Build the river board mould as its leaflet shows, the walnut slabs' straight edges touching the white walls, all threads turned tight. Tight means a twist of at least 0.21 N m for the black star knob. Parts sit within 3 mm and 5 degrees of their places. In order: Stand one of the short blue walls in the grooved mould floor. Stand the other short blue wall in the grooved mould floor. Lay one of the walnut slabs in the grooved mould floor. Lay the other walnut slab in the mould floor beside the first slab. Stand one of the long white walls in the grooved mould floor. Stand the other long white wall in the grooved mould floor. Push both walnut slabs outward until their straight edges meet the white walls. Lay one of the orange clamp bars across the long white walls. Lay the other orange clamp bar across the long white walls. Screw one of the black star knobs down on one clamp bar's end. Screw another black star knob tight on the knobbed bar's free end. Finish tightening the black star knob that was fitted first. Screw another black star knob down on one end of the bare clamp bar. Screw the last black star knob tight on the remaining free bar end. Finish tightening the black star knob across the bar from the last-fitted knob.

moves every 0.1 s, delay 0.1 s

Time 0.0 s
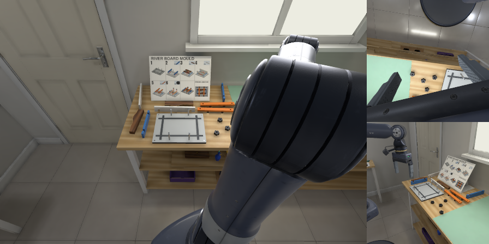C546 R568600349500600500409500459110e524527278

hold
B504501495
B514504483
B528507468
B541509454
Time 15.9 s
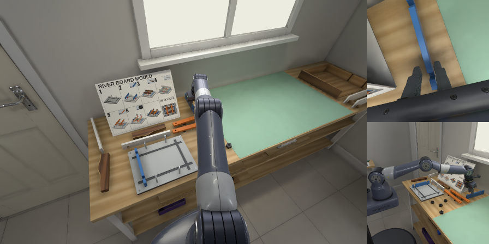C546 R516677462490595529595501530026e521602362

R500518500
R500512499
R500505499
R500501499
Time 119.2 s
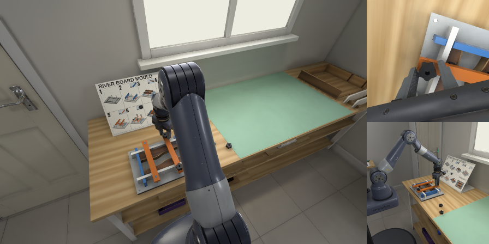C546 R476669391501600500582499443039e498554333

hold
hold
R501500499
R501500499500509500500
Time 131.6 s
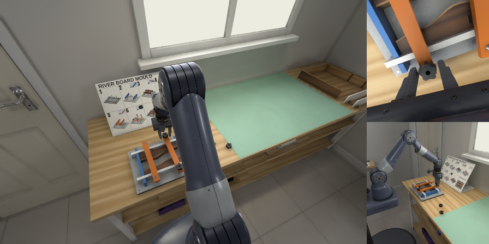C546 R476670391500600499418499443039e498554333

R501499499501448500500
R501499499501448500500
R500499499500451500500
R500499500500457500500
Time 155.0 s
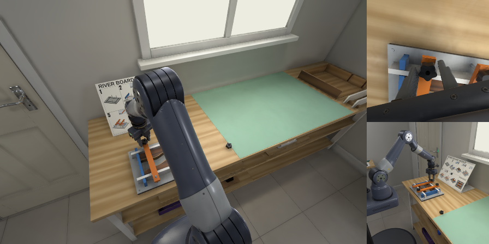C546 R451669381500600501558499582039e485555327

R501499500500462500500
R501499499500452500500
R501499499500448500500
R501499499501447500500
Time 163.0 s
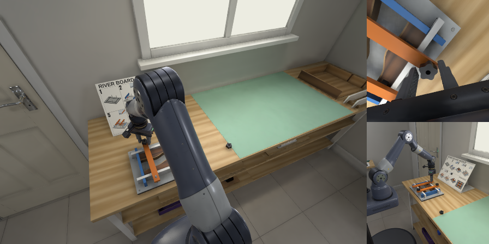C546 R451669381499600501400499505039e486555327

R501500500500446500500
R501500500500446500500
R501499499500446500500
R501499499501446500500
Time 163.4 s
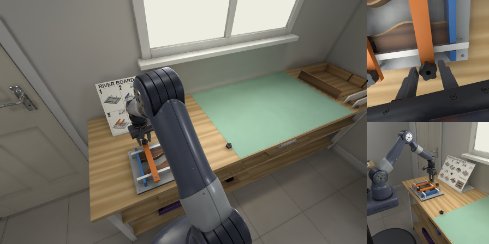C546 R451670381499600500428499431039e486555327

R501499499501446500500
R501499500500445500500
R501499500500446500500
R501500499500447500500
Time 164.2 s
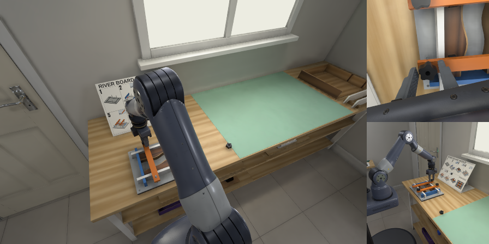C546 R451669381500600500577500437039e485555327

R501499499500461500500
R500499500500476500500
hold
hold
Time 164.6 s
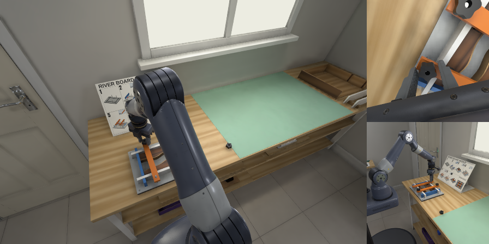C546 R451669381500600499592499462039e485556328

R501499499501500500461
hold
hold
hold
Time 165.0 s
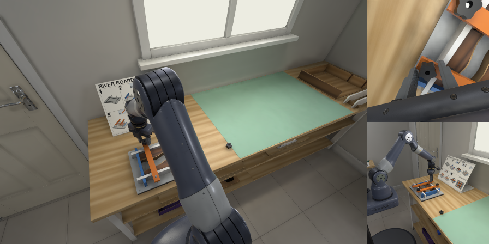C546 R451669381501600500592500462039e485555327

hold
hold
hold
hold
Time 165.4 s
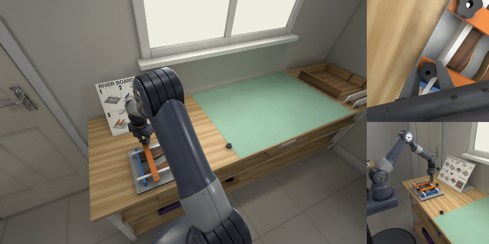C546 R451669381500600500592500462031e485555327

R502500499500503500500
R502500499499517500500
R502500499499532500500
R502500499500544500500
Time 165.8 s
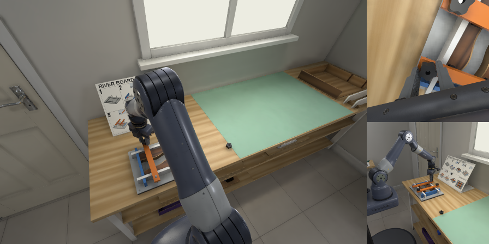C546 R451669381500600500580500441031e485555327

R501500499500551500500
R501500499499553500500
R501500499499554500500
R501500499499554500500
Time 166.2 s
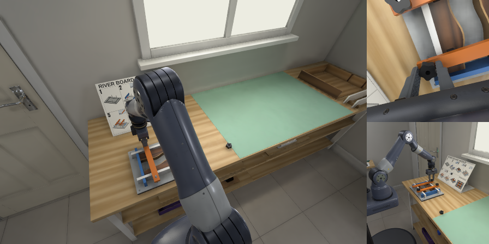C546 R451669381500600500515500401031e485555327

R501500499499554500500
R501500499499554500500
R501500499499554500500
R501500500499554501500
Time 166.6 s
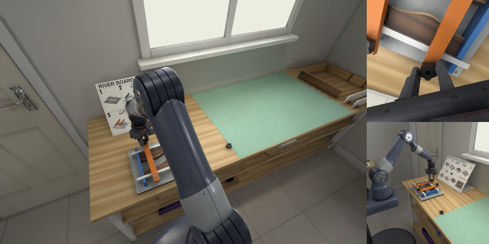C546 R451669381500600501431500427031e485555327

R501500500499554501500
R501500500499554501500
R501500500499554501500
R501500500499554501500
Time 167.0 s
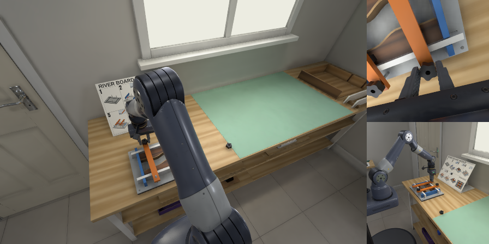C546 R451670381500600500400500499031e485555327

R501500500500554501500
R501500500500554500500
R502500500500554500500
R502500500500554500500
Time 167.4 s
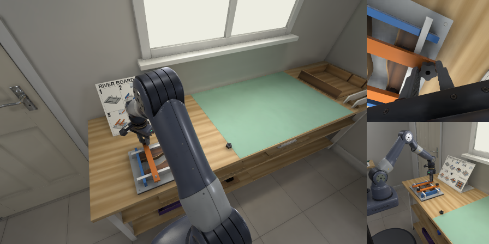C546 R451670381500600501423499564031e485555327

R502500500500554500500
R502500500500554500500
R502500500500554500500
R502500500500555500500
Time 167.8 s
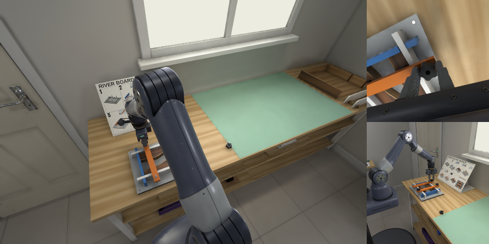C546 R451670381500600501504499600031e485555327

R502500500500552500500
R502500500500547500500
R502500500500540500500
R502500499500524500500
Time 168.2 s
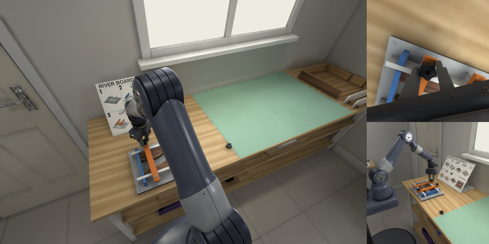C546 R451670381501600501560499580031e485555327

hold
hold
hold
R502499500500500501510
hold
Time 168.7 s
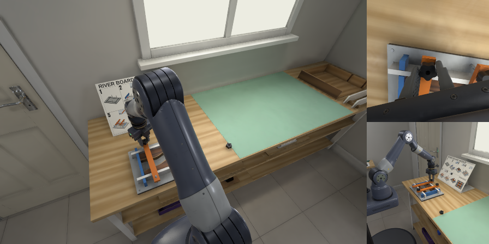C546 R451670381501600501565499576031e485555327

hold
hold
R501493499500499500500
R502482499500498500500
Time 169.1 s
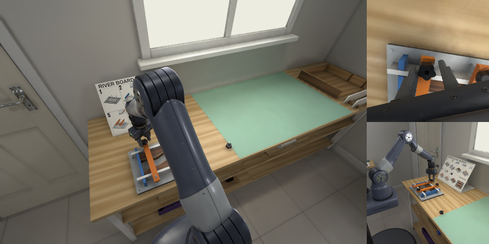C546 R451669381500600501565499576041e486555327

R513476500500488500504
R533478501500470500500
R549485502500457500500
R554493502500452500500
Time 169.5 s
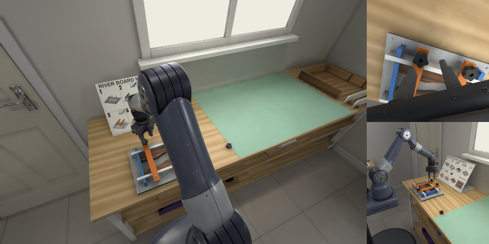C546 R463660382500600501531499595045e494548323

R555499502500450499500
R556500503500448499500
R556500502500448500500
R555499502500449500500
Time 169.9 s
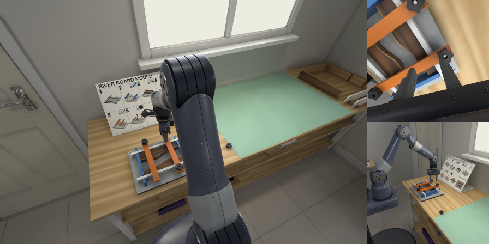C546 R484660383500600501466500594045e505544323

R555500502500449499500
R555500503500449499500
R556499503500448499500
R556499502500448500500
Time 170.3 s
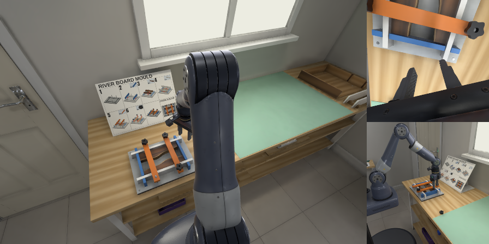C546 R511660384500600500407500536045e516543323

R555500502500448500500
R554500502501449499500
R554500502501449499500
R556500503500448499500
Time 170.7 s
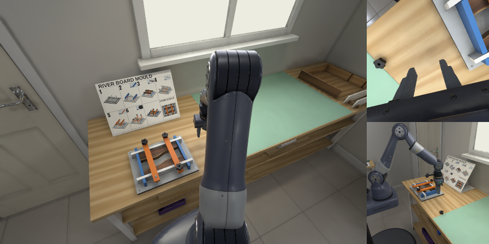C546 R535660385499600500408500461045e527543324

R555501503500449499500
R555502502501449499500
R546513501501457500500
R531530501500470499500
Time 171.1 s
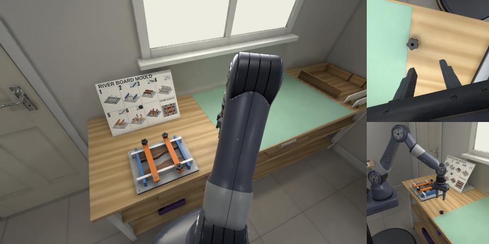C546 R555661386499600501451500413045e538547326

R518539501500482499500
R506534501
R501523500
R499510499
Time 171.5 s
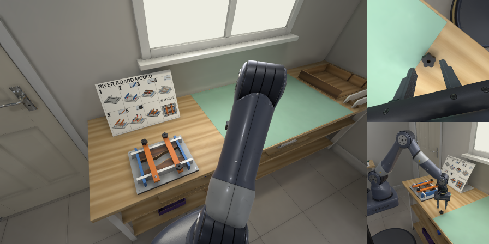C546 R562677386499600500471500404045e543555333

hold
hold
hold
hold
hold
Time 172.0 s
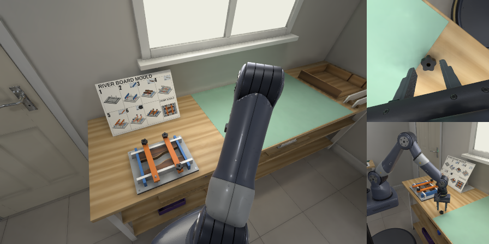C546 R562677386500600500471500404045e543555334

R499499499
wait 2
R500500500
hold
R500501500
R499508499
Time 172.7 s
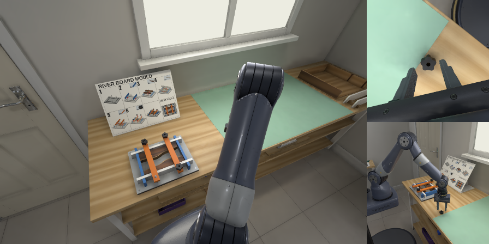C546 R562678386500600500471500404045e543555334

R499515499
R500518499
R500515499
R500508499
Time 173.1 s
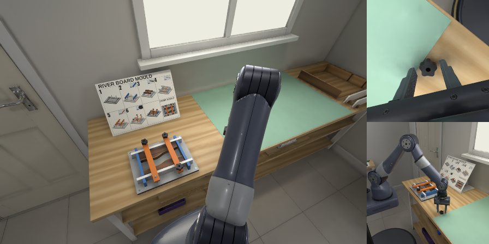C546 R561684386500600500471500404045e544559337

hold
hold
R500500499500500500460
R500500499500500500460
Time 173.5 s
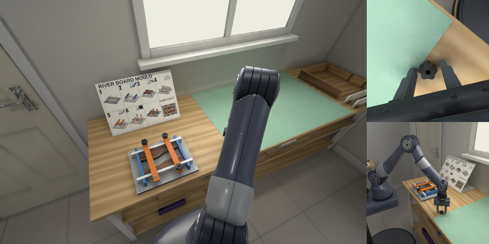C546 R561685386500600500471500404039e544559338

R500499499500500500461
hold
hold
R500500500
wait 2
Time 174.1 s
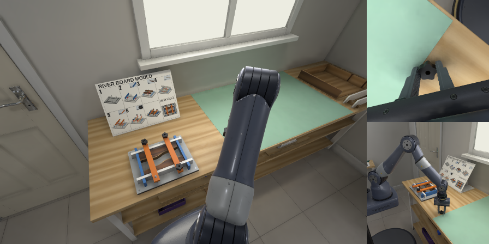C546 R561685386500600500471500404031e544559338

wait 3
R500488499
R499475499
R497462498500498500500
R493456495500495500500
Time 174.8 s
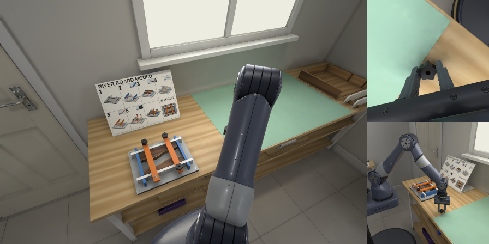C546 R561678386500600500471500404031e542554333

R480461488500486500500
R466472481500477500500
R458484477500471500500
R455492474500469500500
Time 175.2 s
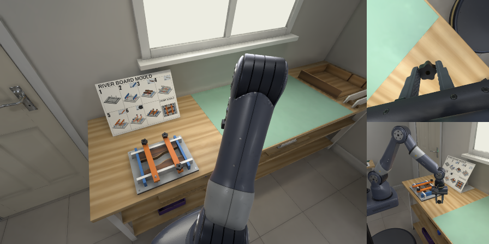C546 R551663380500600501497501400031e533543322

R455497474499468500500
R455499474500468500500
R454499474500468501500
R454499473500468501500
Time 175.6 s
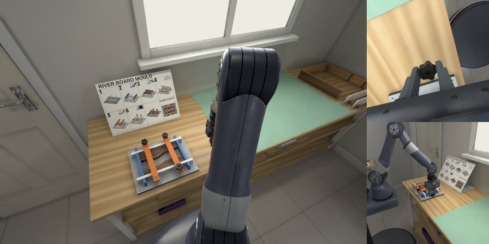C546 R528662367500600500549500413031e524538315

R455500474500468500500
R455500474499468500500
R454499474499468501500
R455499474500468501500
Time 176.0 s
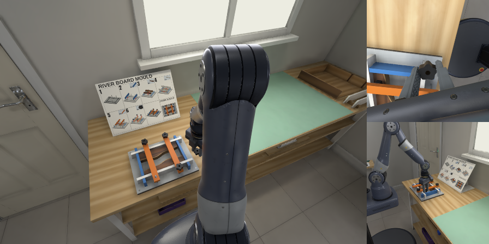C546 R508662356501600500584499446031e515535308

R455500474500468501500
R454500474500468501500
R454500474499468500500
R456500475499469500500
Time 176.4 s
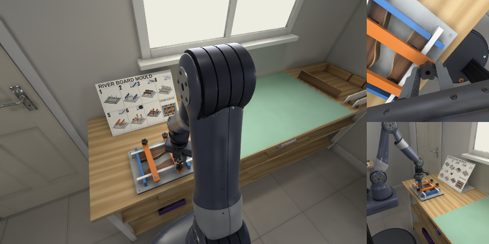C546 R491662347501600500599499486031e507533302

R458501477499471501500
R462503479500474501500
R470506483500479501500
R480507489499486501500
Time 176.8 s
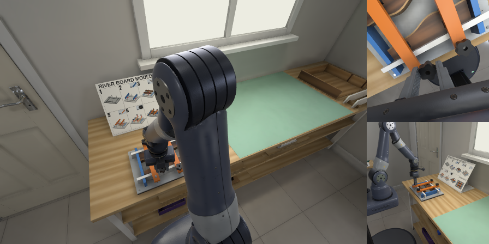C546 R474663337501600501596499528031e500534300

R490505496499493501500
R497502499
hold
hold
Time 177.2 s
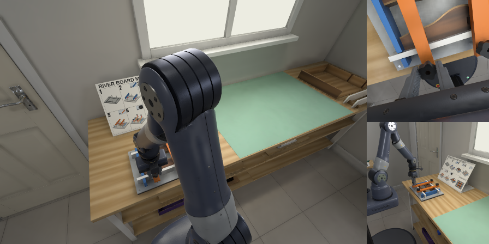C546 R470665335500600500593500537031e498535301

hold
hold
R501500501
hold
hold
R501499500
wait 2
R501501499
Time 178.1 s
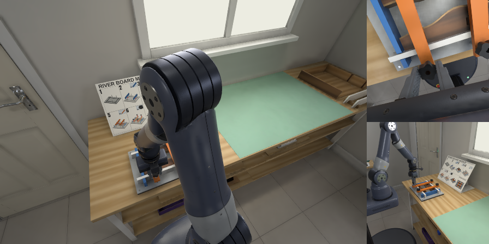C546 R470665335500600500593500537031e498535301

R501503499500501500500
R500505499
R500506500
R501507500
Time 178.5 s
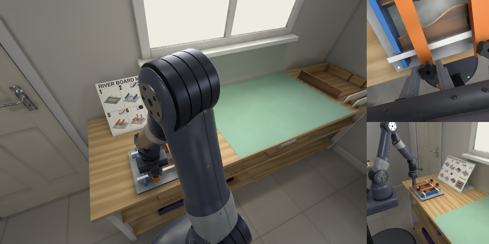C546 R470667335500600500593500536031e497536302

R501507500500503500500
R501504500500516500500
R501501500500530500500
R501501500500542500500
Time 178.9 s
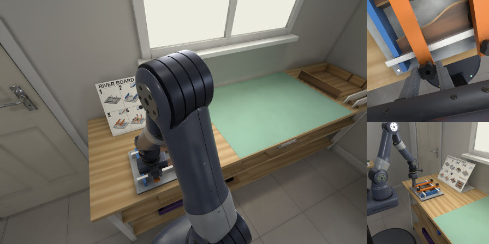C546 R470669335500600499598500520031e496536304

R501501500500550500500
R501501500500553500500
R501501500500553500500
R501501500500553500500
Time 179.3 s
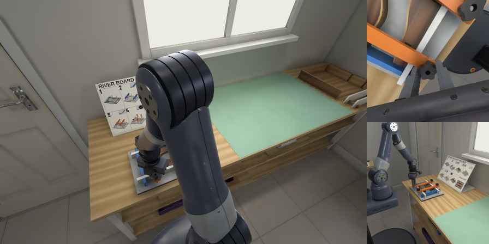C546 R470669335500600500587500450031e496536303

R501501500500553500500
R501501500500553500500
R501501500500553500500
R501501500500553500500
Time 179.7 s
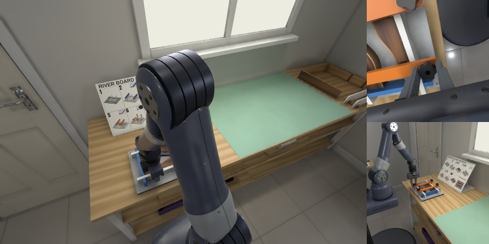C546 R470669335499600500525500403031e496536303

R501501500499553500500
R501501500499554500500
R501501500500553500500
R501501500500553500500
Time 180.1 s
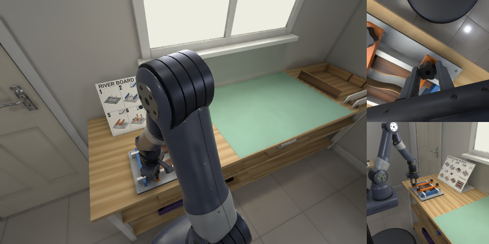C546 R470669335499600500450500414031e496536303

R501501500500553500500
R501501500500553500500
R501501500500553500500
R502501500500553500500
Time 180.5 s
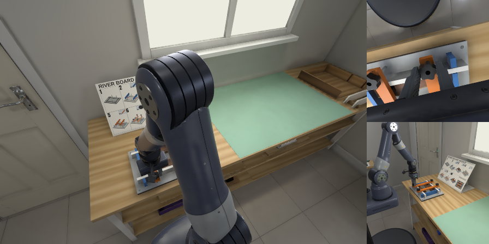C546 R470669335500600501401500484031e496536303

R501501500500553501500
R501501500500553500500
R501501500500554500500
R501501500500554501500
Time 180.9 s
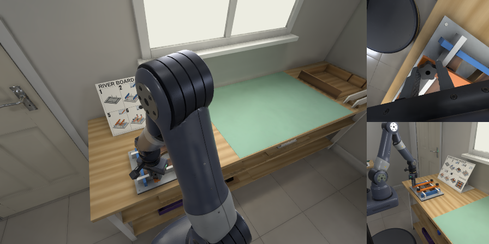C546 R470669335500600501414500551031e496536303

R501501500500552501500
R501501500500553500500
R501501500500553500500
R501501500500553500500
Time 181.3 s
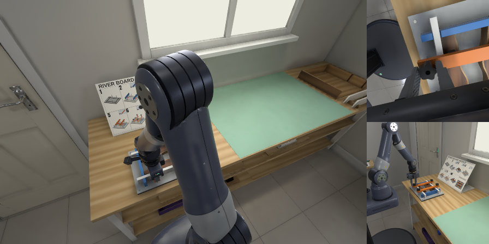C546 R470669335501600501485499599031e495536303

R501501500500552500500
R501501500500547500500
R501501500500539500500
R501501500500524500500
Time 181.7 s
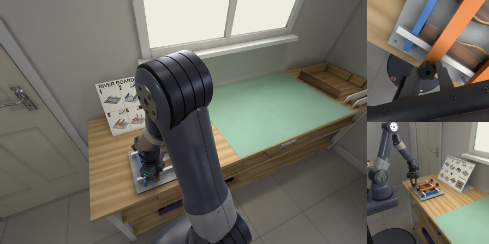C546 R470669335501600500545499589031e495537303

hold
hold
hold
R501501500500500500510
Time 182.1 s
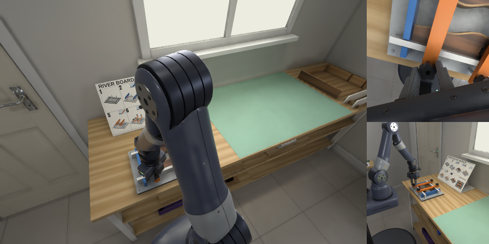C546 R470669335501600500557499582031e495537303

R501501500500500500508
hold
hold
R501500500500492500500
